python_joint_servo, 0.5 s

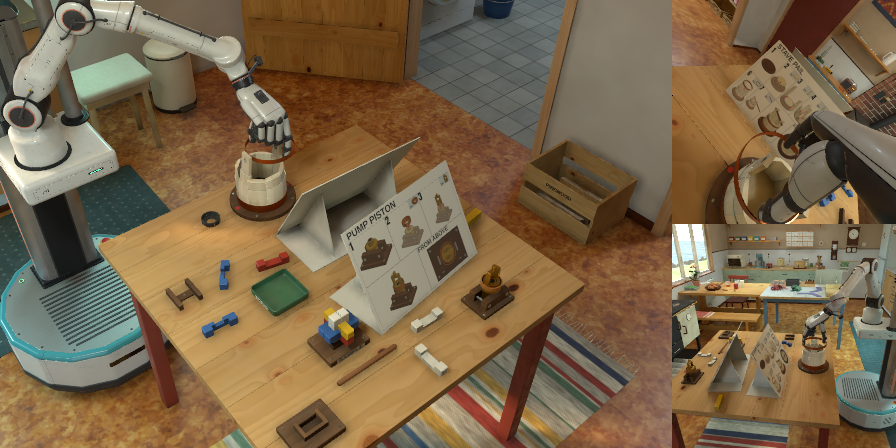R joints -56 30 86 -54 51 51, 535 535 200, 2 -8 -100, 96 27 0, 73, tips 22 0 178, 22 128 179, 9 62 105, -14 57 94, -30 55 85. Torso joints 535. Base. Camera 2011 -389 1464, -58 46 -68, 62 78 0
arm.servo_j([-0.984, 0.530, 1.494, -0.943, 0.898, 0.882])
arm.gripper.move(0.073)
arm.move_thumb(0.022, 0.000, 0.178)
arm.move_index(0.022, 0.128, 0.179)
arm.move_middle(0.009, 0.062, 0.105)
arm.move_ring(-0.014, 0.057, 0.094)
arm.move_little(-0.030, 0.055, 0.085)
torso.move(0.535)
base.move(0.000, 0.000, 0.000)

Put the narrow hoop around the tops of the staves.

arm.servo_j([-0.973, 0.502, 1.536, -0.943, 0.878, 0.891])
arm.gripper.move(0.122)
arm.move_thumb(0.023, -0.033, 0.168)
arm.move_index(0.022, 0.160, 0.171)
arm.move_little(-0.030, 0.056, 0.085)
